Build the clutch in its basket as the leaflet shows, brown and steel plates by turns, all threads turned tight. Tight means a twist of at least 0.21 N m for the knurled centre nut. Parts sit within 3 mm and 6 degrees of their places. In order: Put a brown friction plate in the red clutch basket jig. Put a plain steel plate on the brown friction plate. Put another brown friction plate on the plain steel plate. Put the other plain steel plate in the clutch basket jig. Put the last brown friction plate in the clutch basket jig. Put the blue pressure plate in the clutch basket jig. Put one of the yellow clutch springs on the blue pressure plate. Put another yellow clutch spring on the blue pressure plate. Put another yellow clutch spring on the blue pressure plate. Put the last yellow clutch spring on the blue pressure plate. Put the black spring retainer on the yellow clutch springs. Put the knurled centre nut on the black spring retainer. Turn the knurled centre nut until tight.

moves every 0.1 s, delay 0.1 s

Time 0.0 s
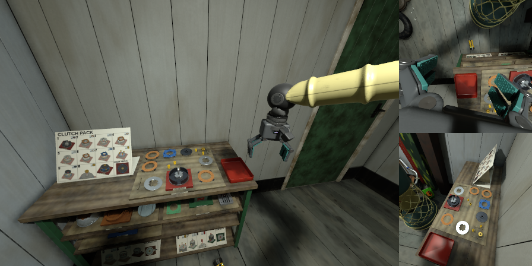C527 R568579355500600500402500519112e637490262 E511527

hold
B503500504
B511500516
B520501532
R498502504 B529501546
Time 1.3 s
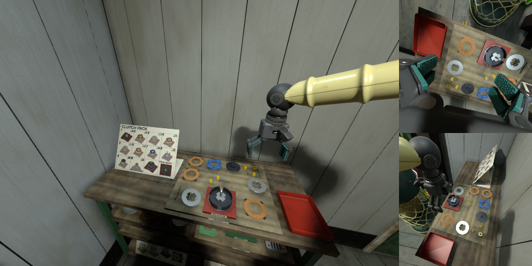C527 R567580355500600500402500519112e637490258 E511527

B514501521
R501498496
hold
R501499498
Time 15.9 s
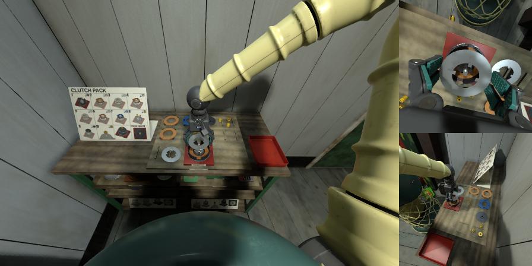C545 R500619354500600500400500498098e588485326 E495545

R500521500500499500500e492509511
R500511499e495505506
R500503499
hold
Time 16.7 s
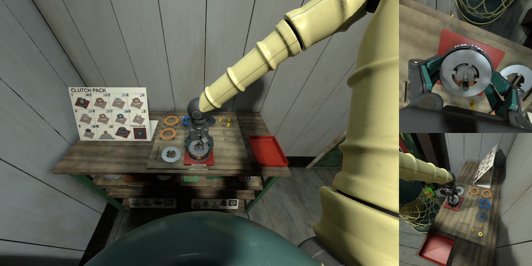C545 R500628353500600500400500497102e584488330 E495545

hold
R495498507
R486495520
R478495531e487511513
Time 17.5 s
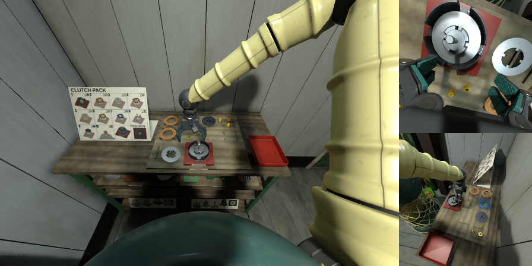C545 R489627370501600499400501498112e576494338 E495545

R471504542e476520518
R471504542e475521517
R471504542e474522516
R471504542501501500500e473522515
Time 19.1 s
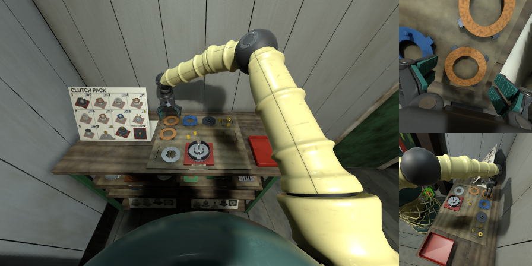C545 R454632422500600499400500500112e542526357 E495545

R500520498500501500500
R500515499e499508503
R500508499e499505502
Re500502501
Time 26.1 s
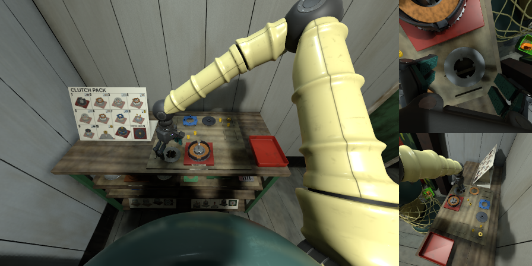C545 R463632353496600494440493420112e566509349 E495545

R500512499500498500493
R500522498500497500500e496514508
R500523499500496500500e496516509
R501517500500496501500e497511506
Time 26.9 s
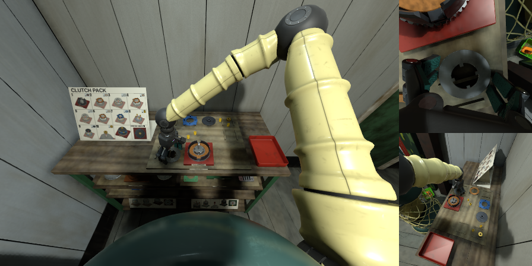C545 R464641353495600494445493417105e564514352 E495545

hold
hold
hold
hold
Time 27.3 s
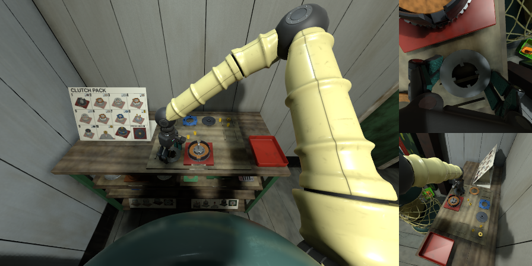C545 R464641353496600494445493417098e564514352 E495545

hold
R499501499
R499498499
R501488499
R505473500500500499500e512487492
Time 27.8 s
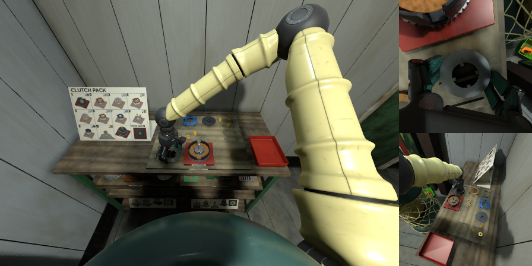C545 R464640352496600493445492417098e564514352 E495545

R513462500501500498500e520480487
R524458500500500497500e528477483
R535461502500501496500e535479481
R543467502500501495500e539482480
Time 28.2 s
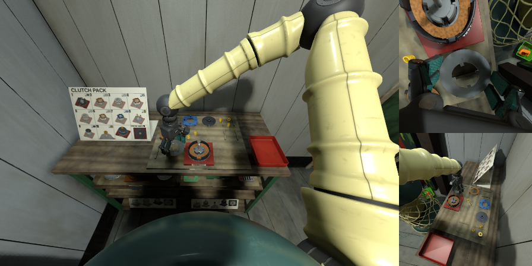C545 R471624353498600494444494417098e573506347 E495545

R547472502500501495500e541485479
R548475501500500495500e541487478
R545487502500500495500e535492482
R539504501500500495500e523499490
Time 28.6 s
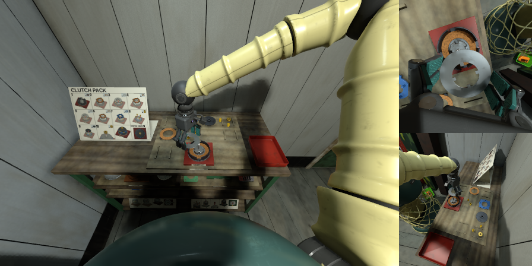C545 R491613353504600495444498417098e591500338 E495545

R526512501500501495500e511502497
R511508501e503501500
R502502500500500499500e499499500
hold
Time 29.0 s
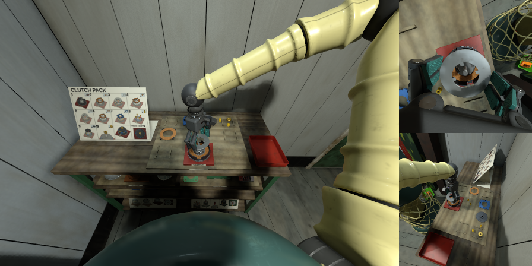C545 R500616354509599494443500418098e598500335 E495545

hold
R500513501
R499526500499499499500
R499528500e491513513
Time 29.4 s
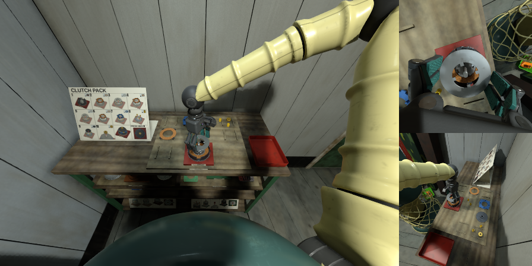C545 R500620354509599494443500418098e597500336 E495545

R500522500e495512510
R501512499
hold
hold
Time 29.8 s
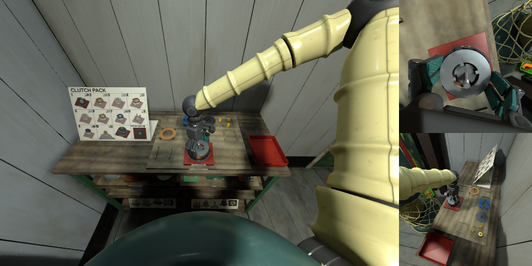C545 R500628353509599494444500417098e594505340 E495545

R499499500
hold
hold
R498499500
hold
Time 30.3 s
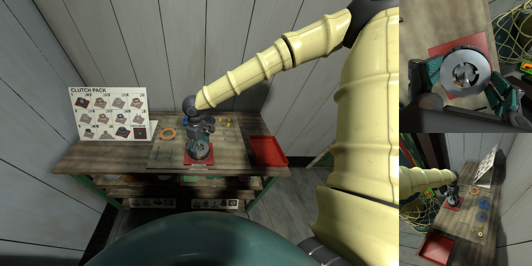C545 R500628354509599494444500417098e594505340 E495545

R499500500
hold
hold
R500500500500500500514
hold
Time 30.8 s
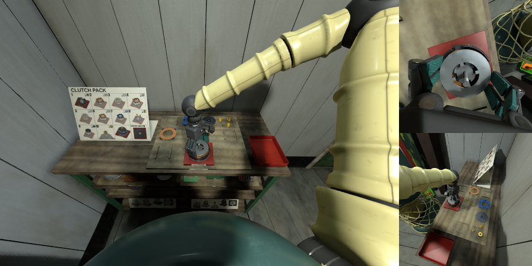C545 R500628354509599494444500417098e593504340 E495545

hold
hold
R498499501
R488497509500497501500
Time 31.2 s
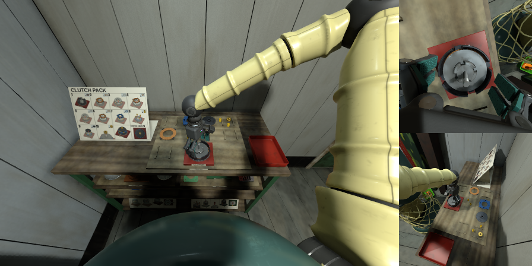C545 R500628354509599494444500417112e593505340 E495545

R476495518500493501500
R467499525501489501500e477511515
R462503529501487502500
R461505531501486503500
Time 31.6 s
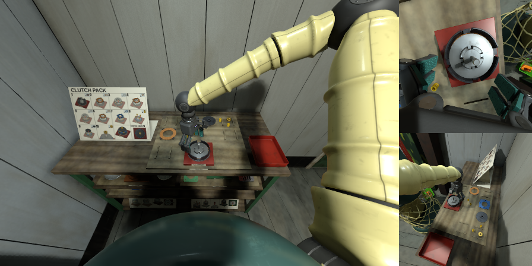C545 R491627361509599495452500412112e587507344 E495545

R461505531501486504500
R461506530502486504500e473520516
R461506530502486503500e473521515
R461506531502486503500e472521514
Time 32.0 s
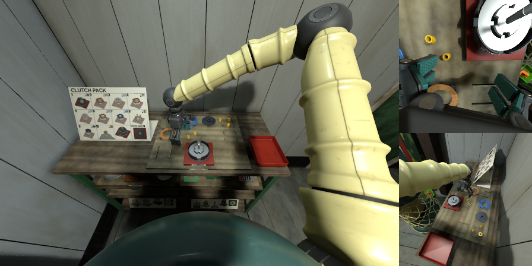C545 R474629374505600497471499404112e574515351 E495545

R461505530502487503500e472522513
R464505528502487503500
R469505524502487504500
R481503515502492503500
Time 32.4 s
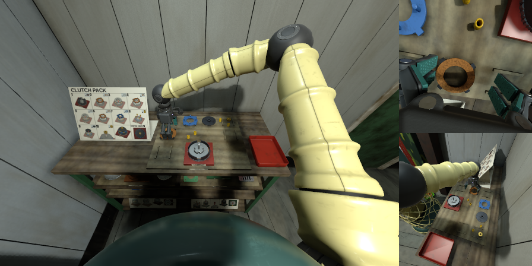C545 R458631387502600499491499400112e562524357 E495545

R493500505501497501500
hold
hold
R501510499
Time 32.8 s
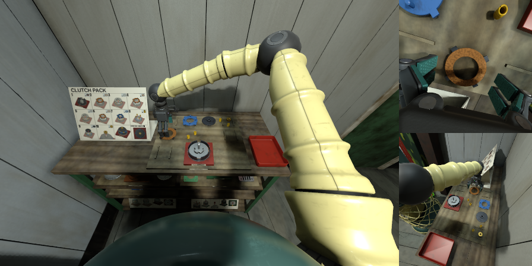C545 R453632391500600500499500400112e558527358 E495545

R501519498
R501521498e499511504
R500516500e499510504
R500509500
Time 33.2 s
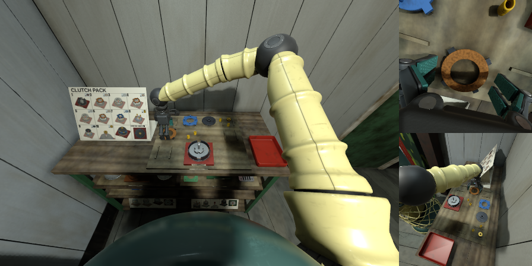C545 R454638390500600500499500400112e558530359 E495545

hold
hold
hold
R500499500500500500482
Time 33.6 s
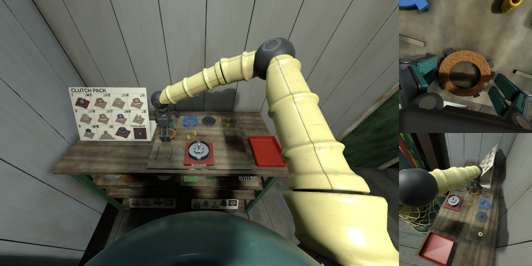C545 R453641390500600500499500400112e558531360 E495545

hold
hold
hold
R501499499
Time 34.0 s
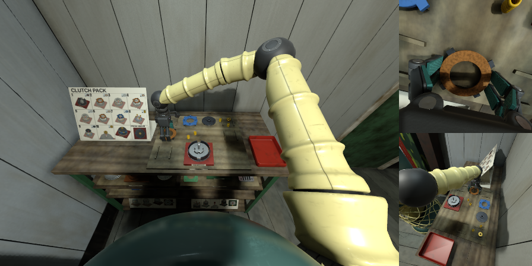C545 R454640390500600500499500400098e558531360 E495545

R508490493500504500496
R517481486500508500500
R526475479500511500500e528475488
R532475475500514500500e533475486
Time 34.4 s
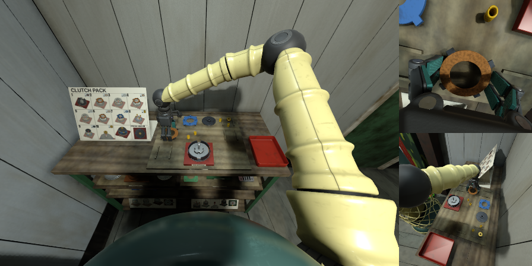C545 R459635386500600501491501400098e561526358 E495545

R535476474500516500500
R535476473499516500500
R535476473499516499500
R535476473499516499500e533475478
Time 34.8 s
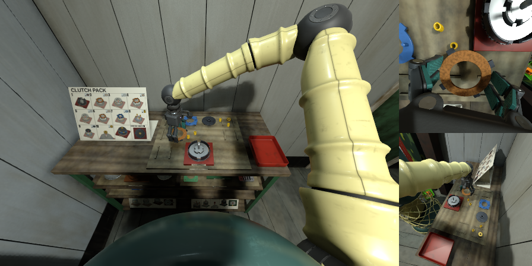C545 R473625375499600501468501405098e576514351 E495545

R535476473499516499500e535478477
R535477473499516500500e535478475
R535479472499516500500e534478474
R535484472499516499500e532482474
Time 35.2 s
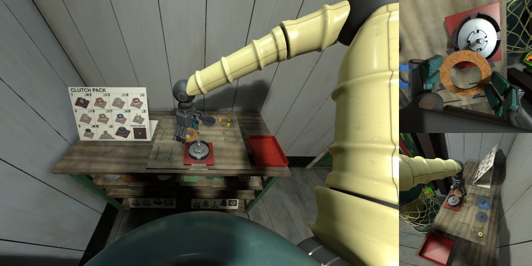C545 R488615363499600501446501416098e591503340 E495545

R530498476499516499500e523489481
R523512482499515499500e513495490
R512512491499509499500
hold
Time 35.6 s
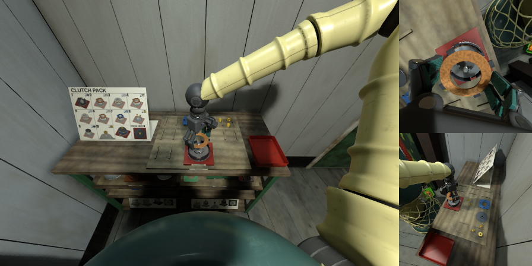C545 R500616353500600501429501430098e601498332 E495545

hold
hold
R500514500
R501528500
R501531500e492512513
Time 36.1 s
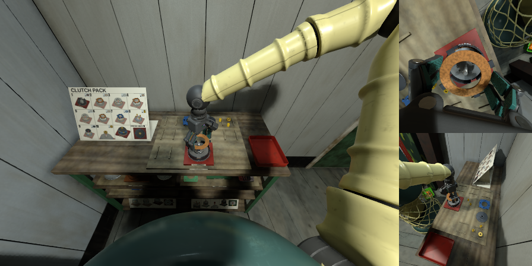C545 R500618354500600500428500430098e601498333 E495545

R500523499e494511511
R500513499
hold
hold
